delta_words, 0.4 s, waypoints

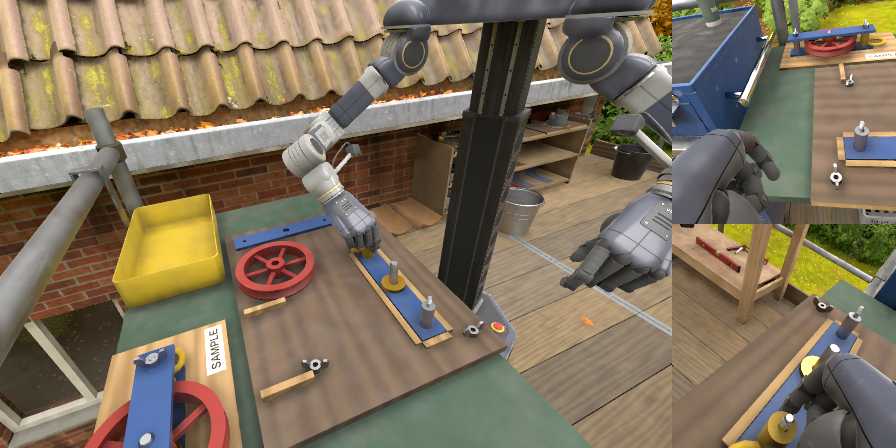R 49 410 575, 22 96 20, 61 3 -80, 12, tips 15 28 125, 15 66 125, 7 45 62, -10 43 55, -22 41 51. L 321 314 350, -31 90 29, 68 -1 74, 36, tips 15 -12 112, 15 -82 113, 6 -44 74, -10 -40 66, -21 -39 60. Base. Camera 1266, -3 52 85, 100 5 0

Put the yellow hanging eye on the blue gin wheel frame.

R right 0 tipaway 0 open 19t500485500i500514500m500498507r500498504l500499503 L right 0 tipaway 0 open 1t499500500i499500500m500500500r500500500l501500500 B500500500
